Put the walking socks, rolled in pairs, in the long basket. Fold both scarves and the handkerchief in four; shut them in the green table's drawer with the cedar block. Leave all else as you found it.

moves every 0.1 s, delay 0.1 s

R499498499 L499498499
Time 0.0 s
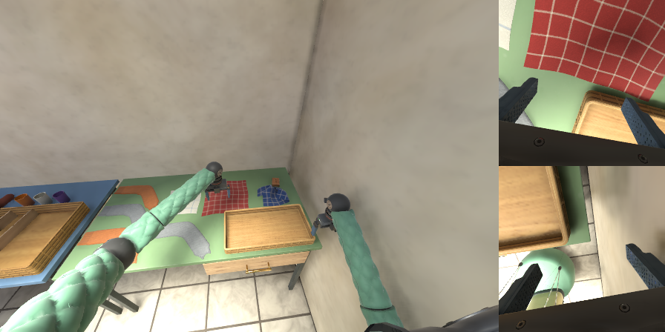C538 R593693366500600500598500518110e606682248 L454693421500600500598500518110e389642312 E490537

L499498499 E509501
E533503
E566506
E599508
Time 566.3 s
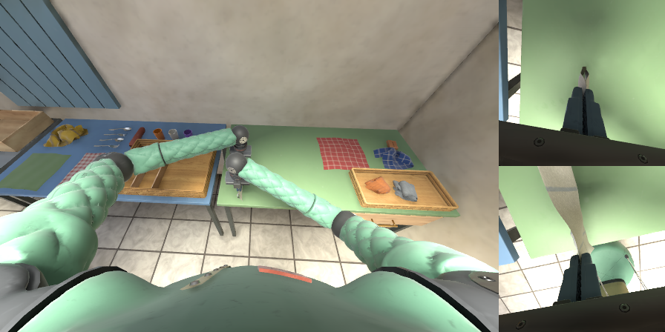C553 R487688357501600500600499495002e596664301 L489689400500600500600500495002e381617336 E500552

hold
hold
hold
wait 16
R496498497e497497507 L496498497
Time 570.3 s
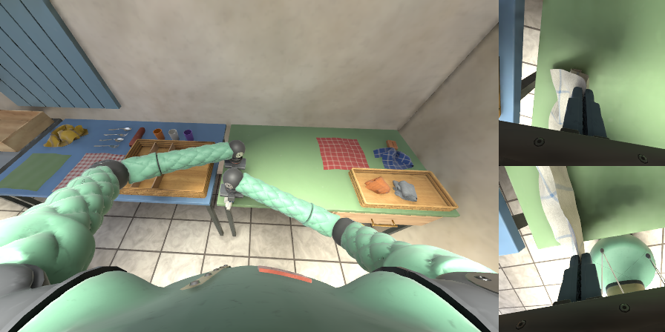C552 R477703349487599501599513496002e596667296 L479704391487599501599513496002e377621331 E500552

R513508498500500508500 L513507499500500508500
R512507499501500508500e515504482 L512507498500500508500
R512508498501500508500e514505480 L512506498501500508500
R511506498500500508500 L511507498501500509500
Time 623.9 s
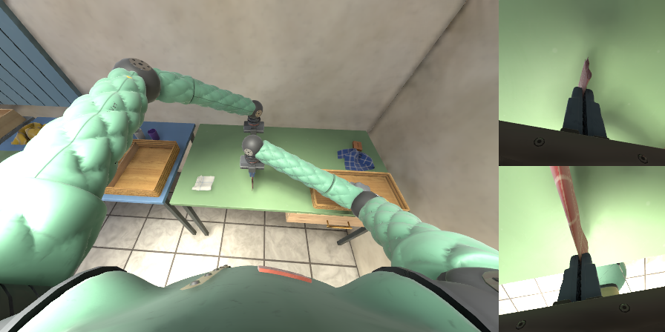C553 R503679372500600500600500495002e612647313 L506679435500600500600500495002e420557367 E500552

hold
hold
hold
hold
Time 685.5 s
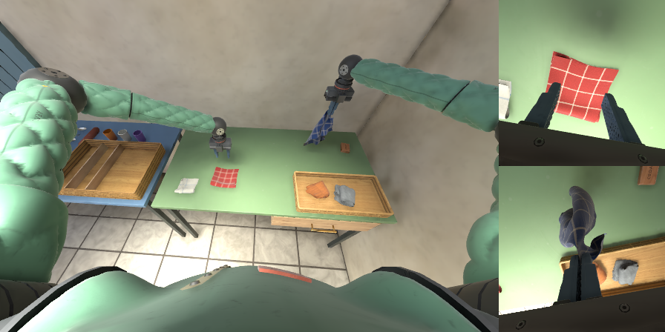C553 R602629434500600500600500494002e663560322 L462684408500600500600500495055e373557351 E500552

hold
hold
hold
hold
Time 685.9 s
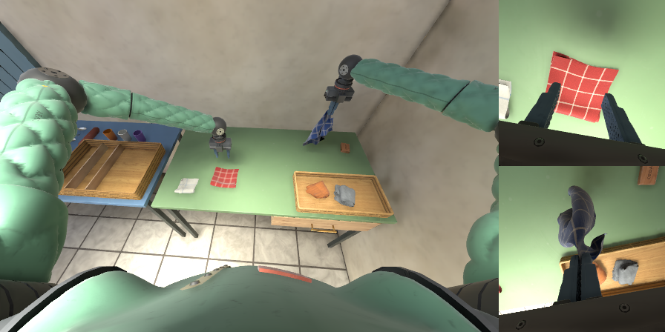C553 R602629434500600500600500494002e663560322 L462684408500600500600500495055e373557351 E500552

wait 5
R494498503500502500500
R488498509500504500500
R482499514500506500500
R477499518501507500500e473502528
R474499519501508500500
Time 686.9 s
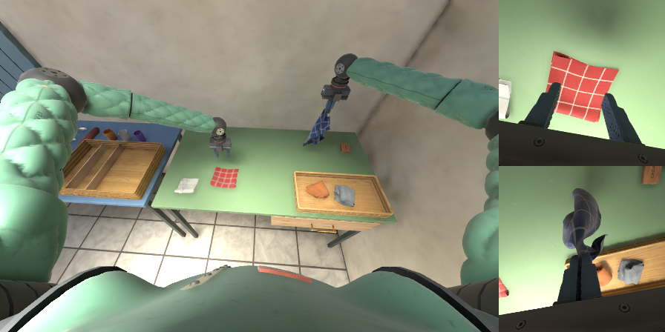C553 R598629438500600499599500489002e659561326 L462684408500600500600500495055e372557352 E500552

R471499519501510500500
R471501517500510500500
R471501516500510500500
R471501515501511500500
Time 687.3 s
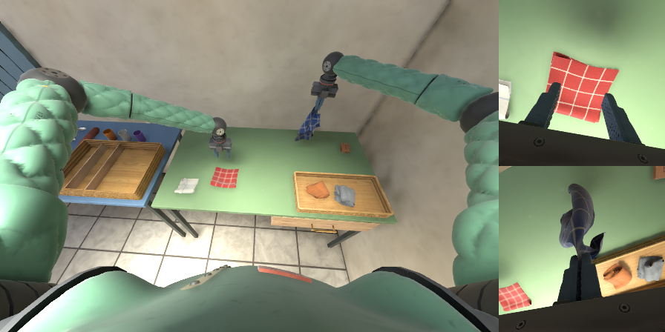C553 R586630447500600499597500474002e647562337 L462684408500600500600500495055e373557351 E500552

R471502513501511499500
R471502510500510500500e467505524
R472503509500510500500
R473503508501510500500
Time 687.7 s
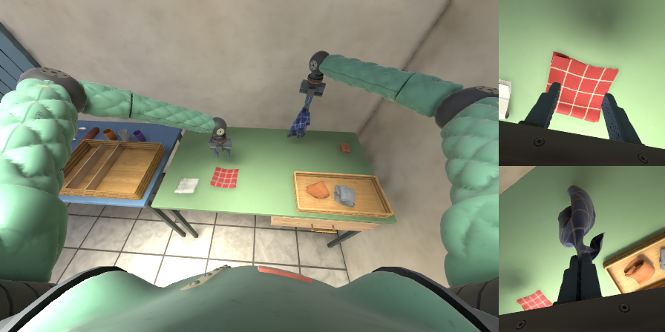C553 R574632453500600499591500460002e638563344 L462684408500600500600500495055e373557351 E500552

R472505506501510500500
R473504505500510500500
R473504504500510500500
R473504503501510500500e471507516
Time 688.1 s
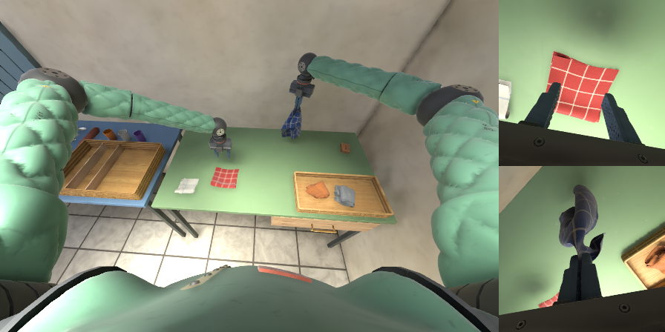C553 R563635456500600500584500446002e630566349 L462684408500600500600500495055e373557351 E500552

R474505502501510500500e471506516
R473504501500510500500e469508516
R474505500500510500500e469509516
R474506500500510500500
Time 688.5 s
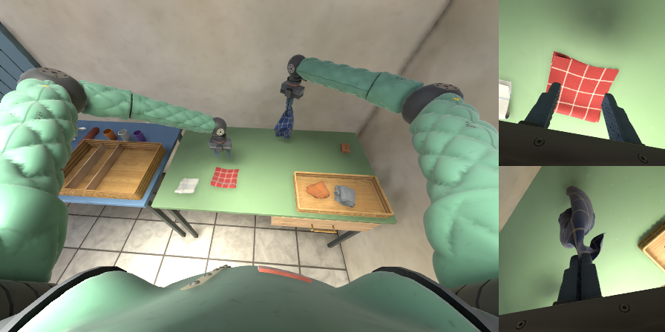C553 R551638457500600500575500434002e623567353 L462684408500600500600500495055e373557351 E500552

R474506499500510500500
R472506497500507500500
R472507494501505500500
R473509489501503500500
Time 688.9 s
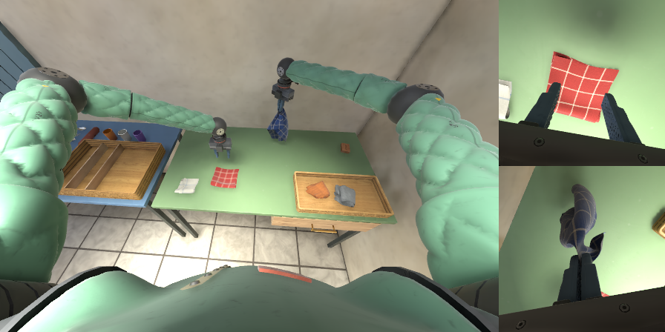C553 R540641457500600500566500425002e616569355 L462684408500600500600500495055e373556351 E500552

R477511485500502500500e480511507
R485511482e487510504
R491510479500501501500e496509500
R496511474
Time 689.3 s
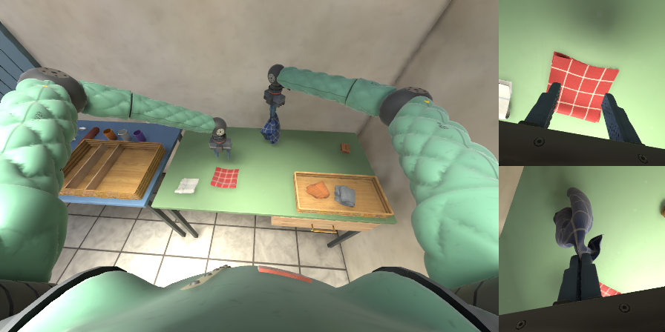C553 R532646452501600500564500424002e615571356 L462684408500600500600500495055e374557351 E500552

R499511472
R499513472500499500500
R500513475500498500500
R500508485
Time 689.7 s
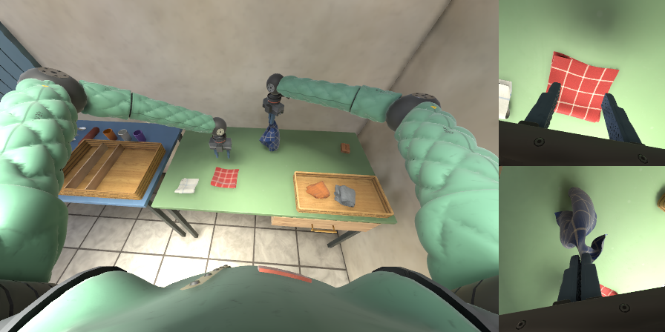C553 R530652440500600501565500424002e622575352 L462684408500600500600500495055e373557351 E500552

hold
hold
R500498499
hold
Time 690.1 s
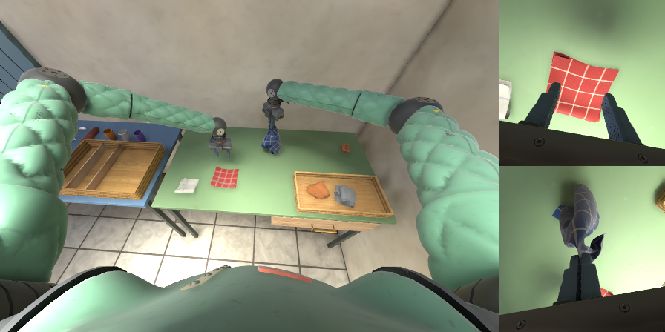C553 R530654437500600500565500424002e622576351 L462684408500600500600500495055e373557351 E500552

hold
hold
R502498499
hold
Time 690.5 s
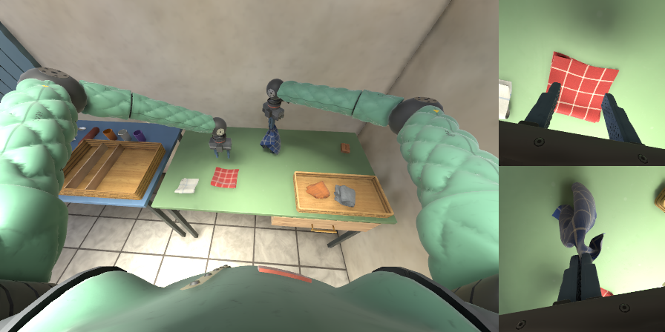C553 R530654437500600500565500424002e623576351 L462684408500600500600500495055e373557351 E500552

hold
hold
R499507489500498500500
R499515479500496500500e498510499
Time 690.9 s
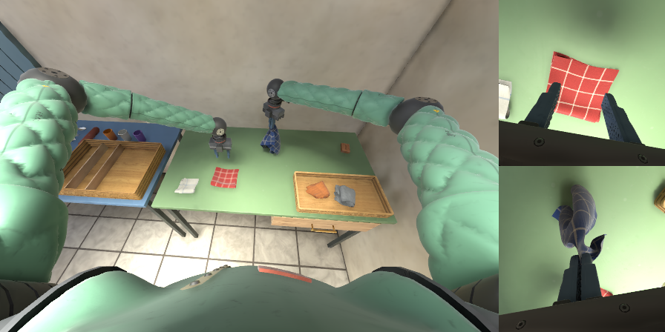C553 R531654437500600500566500425002e623576351 L462684408500600500600500495055e373557351 E500552

R500519475500496500500e500510498
R501518476500496500500
R500519476499496500500
R500518477499495500500
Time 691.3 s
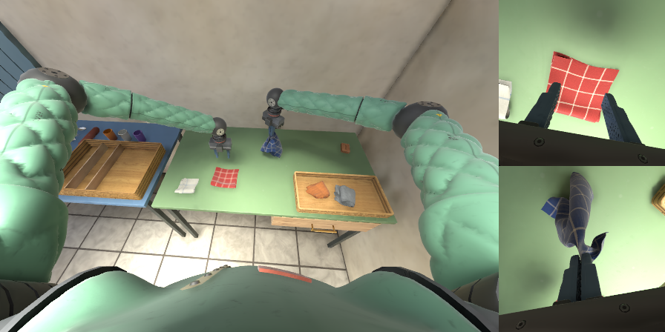C553 R530662427500600500570500429002e627579348 L462684408500600500600500495055e373557351 E500552

R500518477500495500500
R500518476500494500500
R500518476500494500500
R500517477500494500500e499509498
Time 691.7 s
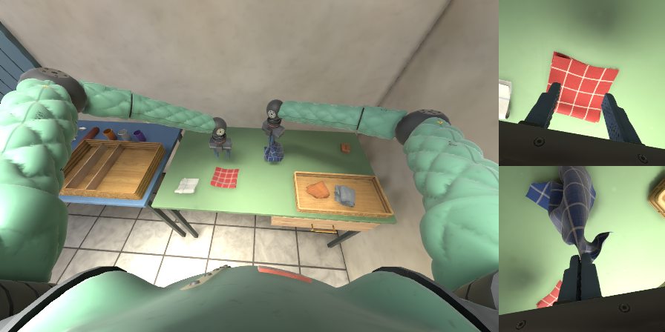C553 R530670419500600500575500434002e630583346 L462684408500600500600500495055e373557351 E500552

R500518476500494500500
R500517477500494500500
R500518477500493500500
R499518477500492500500
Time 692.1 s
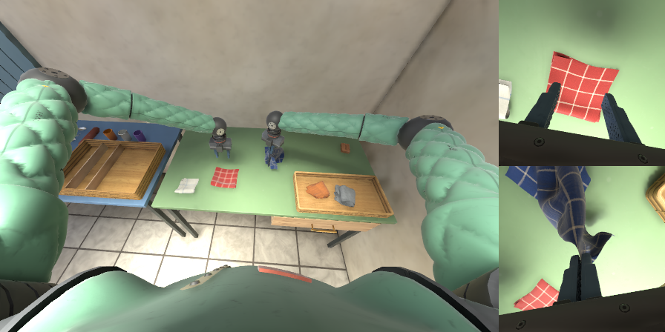C553 R530679408500600500581500442002e633587342 L462684408500600500600500495055e373557351 E500552

R499519476500492500500
R500518477500492500500e498509498
R500518477500491500500e498508498
R500517477500491500500e498509498
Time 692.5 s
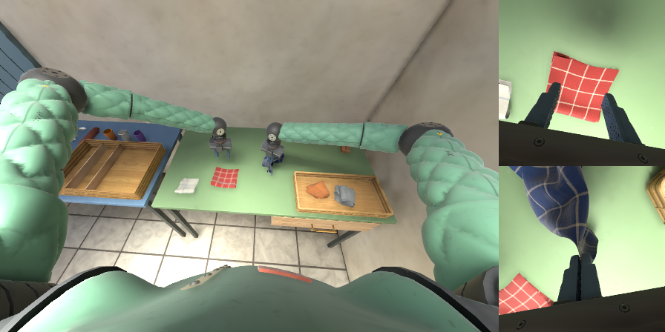C553 R530688399500600500588500453002e635590340 L462684408500600500600500495055e373557351 E500552

R500518476500492500500
R500517476500492500500
R500516475500491500500
R500515475500491500500
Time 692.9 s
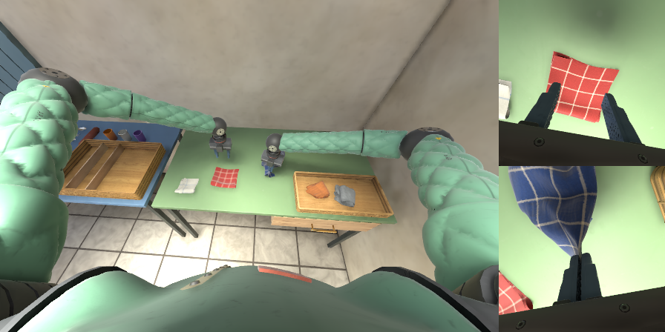C553 R530696389500600500593500464002e636594338 L462684408500600500600500495055e373557352 E500552

R500514474500492500500
R499514474500491500500e498507498
R499513473500491500500e498506499
R500513473500491500500e499507498
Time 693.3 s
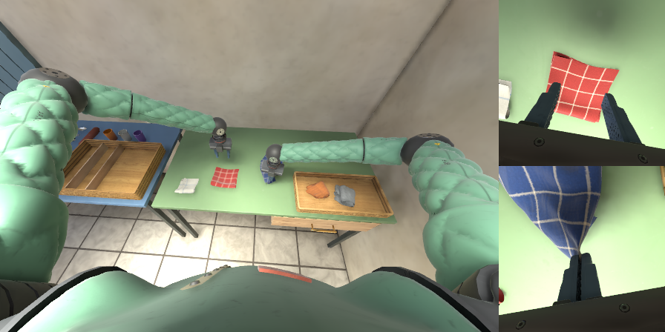C553 R530703379500600500597500477002e638596336 L462684408500600500600500495055e373557352 E500552

R500512473500492500500e499508497
R500511473500492500500
R500510473500493500500
R500509477500494500500
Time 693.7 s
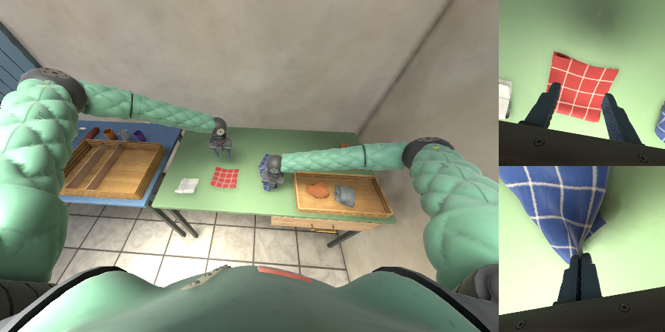C553 R530708367500600500599500489002e639599333 L462684408500600500600500495055e373557352 E500552

R499506482500496500500
R499504486499497500500
R500501492
hold
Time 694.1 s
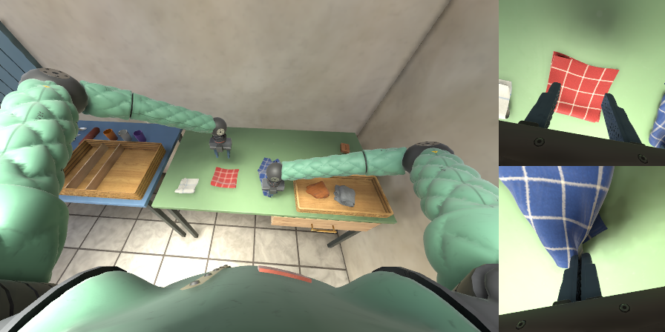C553 R530711361500600500600500494002e640601332 L462684408500600500600500495055e373557352 E500552

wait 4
R499499499
hold
R499499499
hold
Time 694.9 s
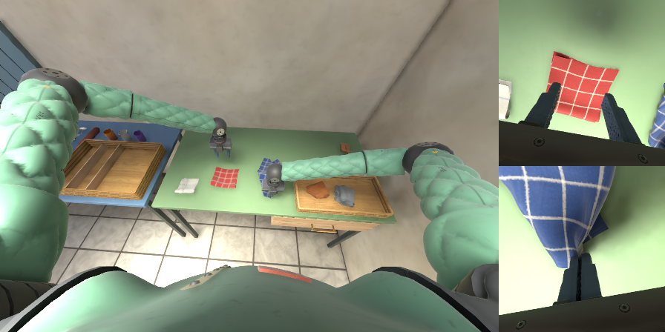C553 R530711361500600500600500494002e640601332 L462684408500600500600500495055e373557352 E500552

hold
L506499501
L512499504
L520499507
L524499509
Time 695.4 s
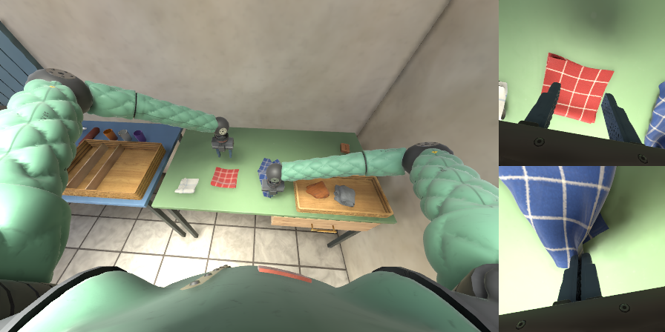C553 R530711361500600500600500494002e640601332 L467684411500600500600500495055e378558354 E500552

L530500510e533510515
L533500511500500500497e537510516
Re495499504 L535499511
L534500510
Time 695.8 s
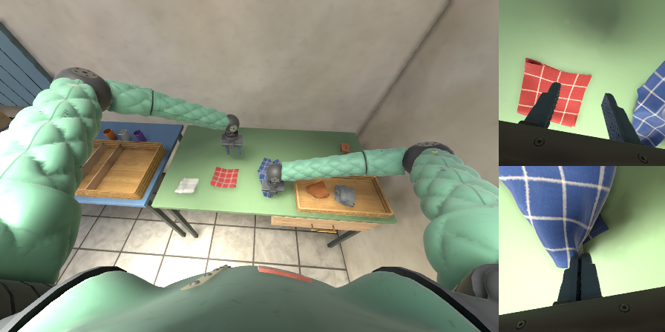C553 R530711360500600499600500494002e639600332 L480685415500600499600500495055e389560359 E500552

L535500510
L533501509
L533501508
L534501507e538514509
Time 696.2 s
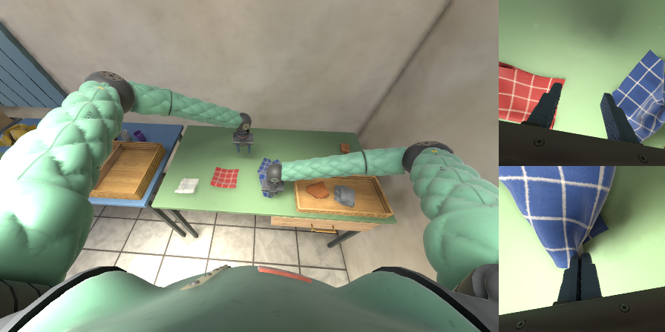C553 R530711360500600500600500494002e639600332 L495686420500600499600500495052e402564363 E500552

R499499499 L535501507e539512508
L534500507e537514506
L534501506e538516505
L534502506501500500503
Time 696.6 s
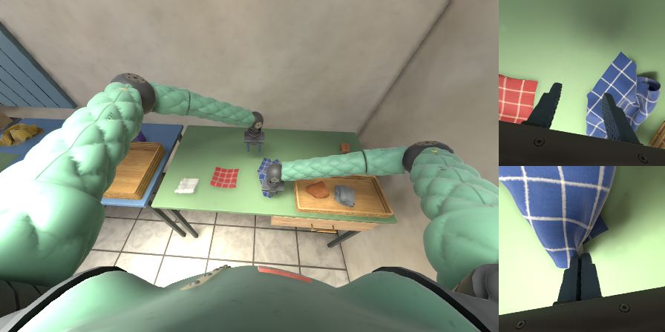C553 R529711360500600500600500494002e639600332 L510687423500600499600500495052e416567366 E500552

L534503505
L534502504501500500504
L533502503e539517500
L529502502e538515500
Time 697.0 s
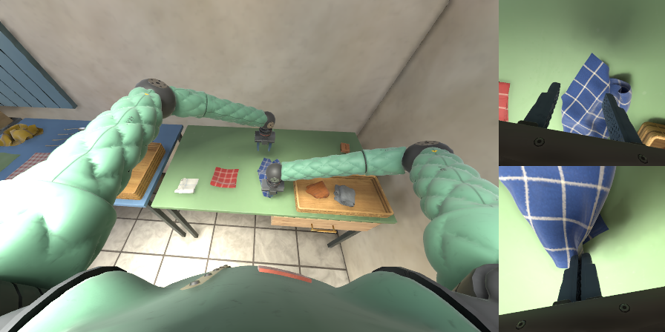C553 R529711360500600500600500494002e639600332 L525689426499600500600501495056e430571367 E500552

L521501501e530514499
L514500501e524514499
L507499500
hold
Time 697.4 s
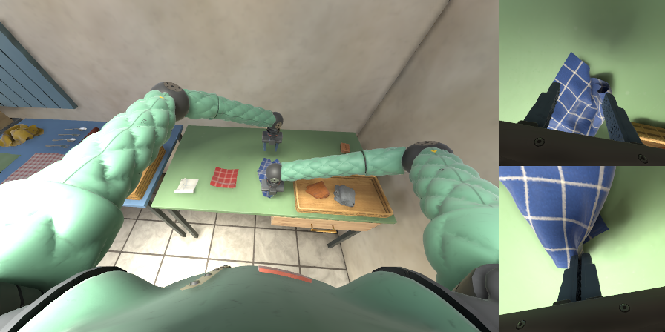C553 R529711360500600500600500494002e638600332 L532690427499600500600501495056e437573367 E500552

L499498499
hold
hold
hold
L500498499
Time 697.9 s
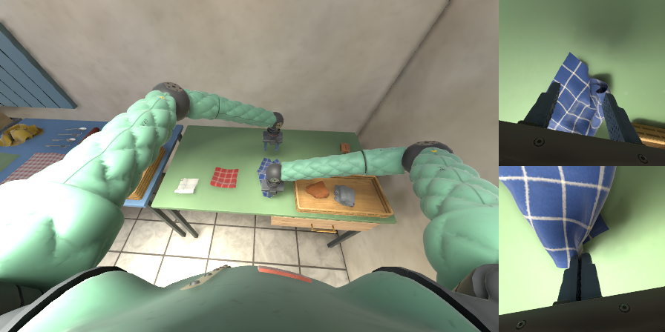C553 R529711360500600500600500494002e638600332 L532690427500600500600500495056e437573367 E500552

hold
hold
L499498499
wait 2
L498502499500501500496
L497505500500502500488
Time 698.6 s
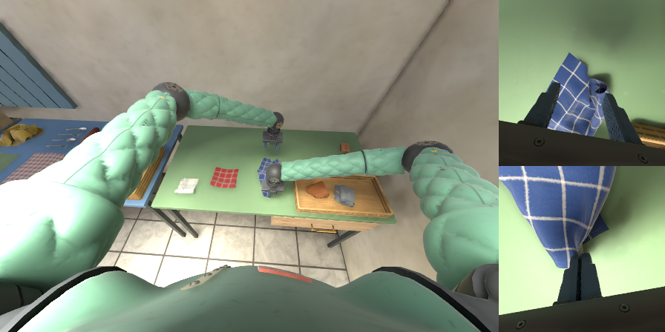C553 R529711360500600500600500494002e638600332 L532690427500600500600500495056e437573367 E500552

L496509500500503499500
L495512500500503499491
L493516500500504500500
L493516500500505500490
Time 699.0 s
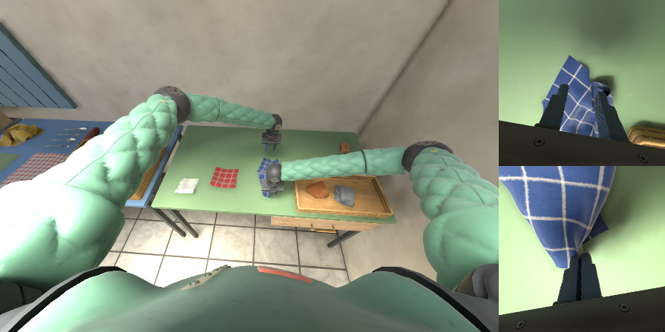C553 R529711360500600500600500494002e638600332 L531695427500600500600500490034e437578366 E500552

L494516500500505500500e513519496
L495517500500504500492
L496517500500504500500
L496518500500504500493
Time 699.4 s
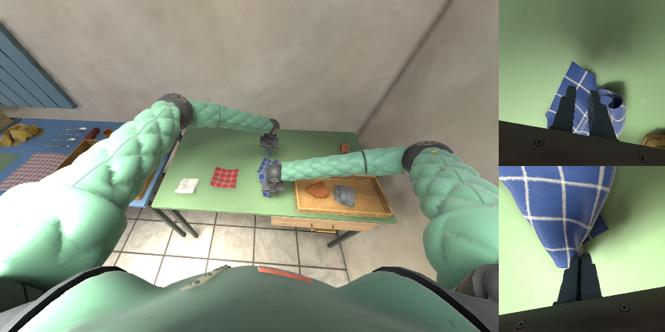C553 R529711360500600500600500494002e638600332 L529703428500600499599500483016e439583365 E500552

L496517500501504499500
L497518499501503499497
L496516500500503500500
L498514499500503500495e517518494
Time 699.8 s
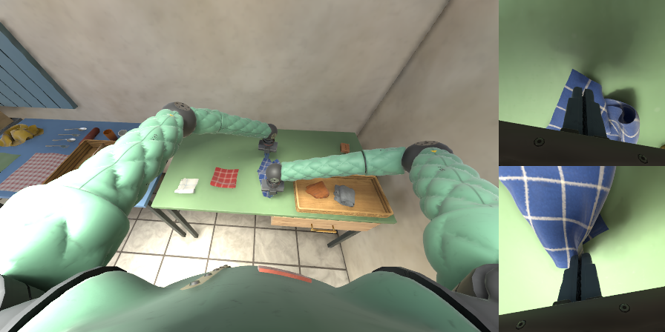C553 R529711360500600500600500494002e638600332 L528711428501600500598499478002e440590363 E500552

L498510500
L499506499501501500500
L499503499
L499500499500501500500
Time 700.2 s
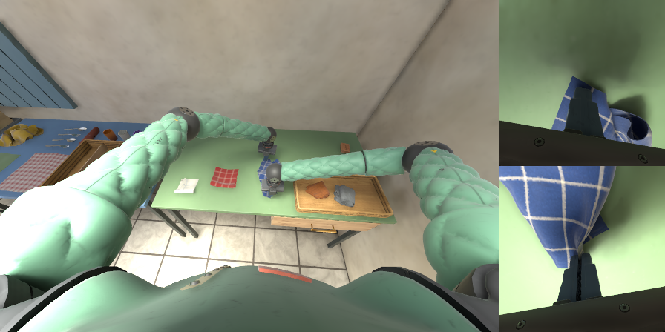C553 R529711360500600500600500494002e638600332 L527716429500600500597500475000e442591363 E500552

hold
hold
hold
L499499498
L499500498
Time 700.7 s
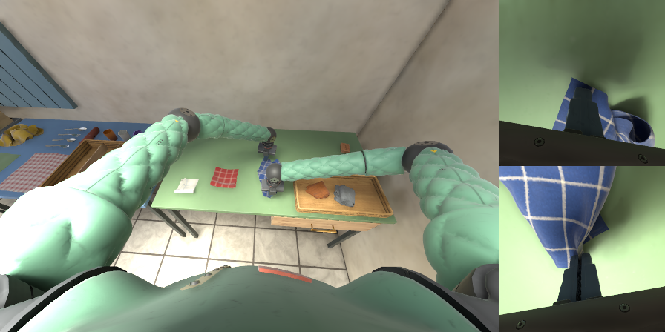C553 R529711360500600500600500494002e638600332 L527716429500600500597499475000e442592363 E500552

L499501499
L499500499
L499501498
hold
hold
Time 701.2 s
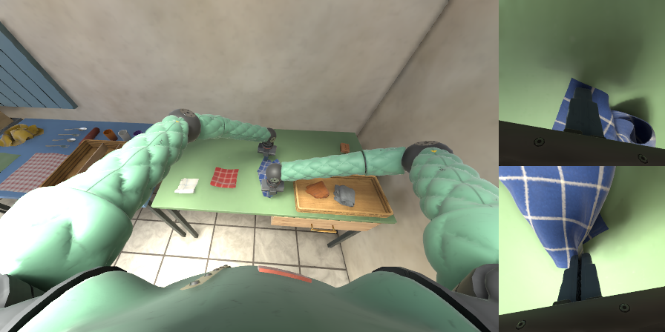C553 R529711361500600500600500494002e638600333 L527717429500600500597499475000e442592363 E500552

hold
L499500498
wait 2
R499494500
R499489501 L498500499500499500500
R500483502 L497500499
R500479502 L496500498500499500500
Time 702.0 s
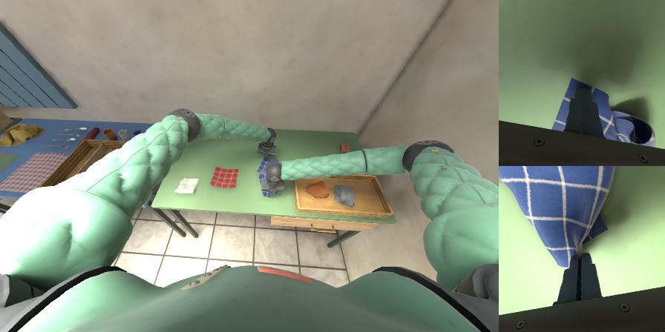C553 R529709361500600500600500494002e639600333 L527717429500600500597499475000e442592363 E500552

R499475504501500500500 L495500498500499500500
R499474506e501487505 L494500498500499500500
R500474507e500485506 L493500499500498501500
R500474508 L493500499
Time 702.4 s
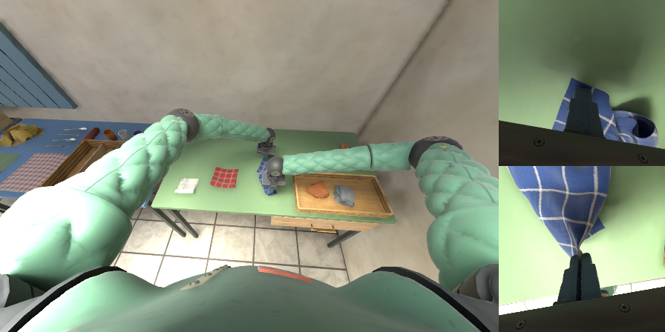C553 R529699364500600501600500494002e641593334 L526717429500600500597499477000e440592363 E500552

R500475509 L493500499501498500500
R499476508 L492500499
R498475510 L491500499500499500500
R499476511 L492500499500498500500
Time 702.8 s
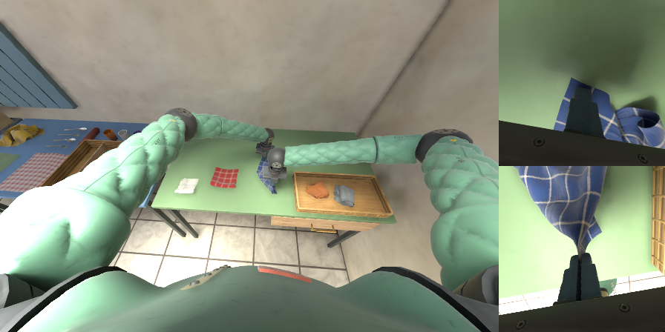C553 R529688368500600501600500494002e642588334 L523717429500600500598500479000e438592363 E500552

R499476512e497487507 L492500499
R499475514 L492500499500498500500
R499476515 L492500499
R500476517 L491500499500498501500
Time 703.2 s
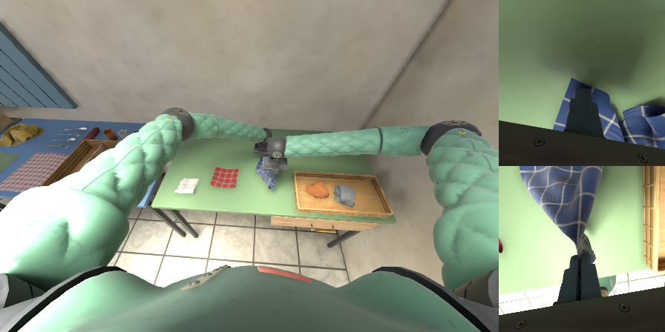C553 R529680373500600500600500494002e643583336 L521717429500600500598500481000e436591363 E500552

R499478517 L490500500
R499479517 L490500500500498500500
R499482518 L489500500
R499484519e492492508 L489500499500498500500
